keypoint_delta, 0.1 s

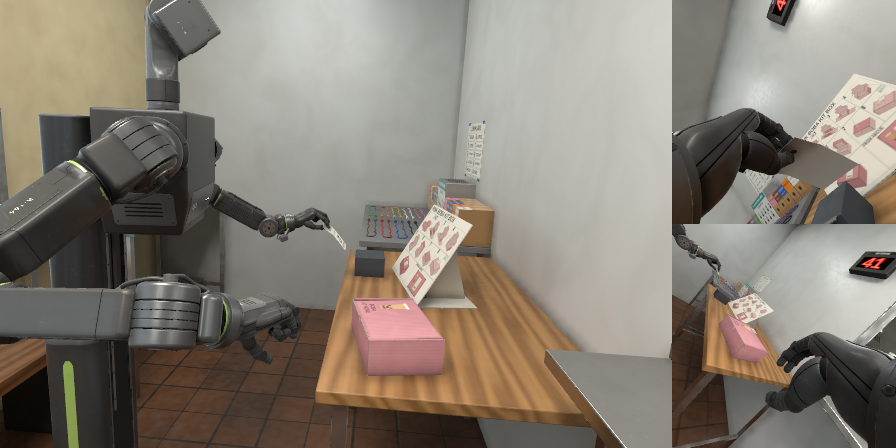R -71 291 607, 35 84 41, 54 -54 64, 35, tips 12 15 104, 20 63 105, 5 63 106, -8 34 55, -18 32 50. L -20 302 1553, 84 47 29, -50 87 2, 0, tips 12 -36 103, 22 -42 104, 5 -44 104, -8 -37 46, -18 -35 42. Base. Camera 503, 1 19 98, 100 -4 0

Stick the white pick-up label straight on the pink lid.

R555505559485507483483516491t500500500i500501500m500500500r500500500l500500500 L491499418499496510499495510t504473484i495512494m499516489r500500500l500500500 B500500500
